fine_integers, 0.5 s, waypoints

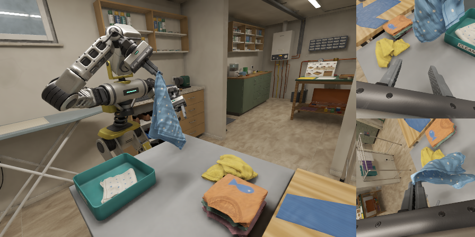R 491 -165 428, 64 32 -69, -31 -72 -62, 2. L 459 -7 193, 58 -58 -58, -82 -45 -36, 57. Base. Camera 926 -660 460, -56 77 -31, 82 56 -7
49140,-16490,42800,-23808,7049,-7713,222,45886,-736,19312,21627,-15595,13609,5695,0,0,0

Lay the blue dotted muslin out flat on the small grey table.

49135,-16504,42821,-23809,7031,-7724,0,45664,-3829,19700,18137,-14567,12617,5101,0,-4,2
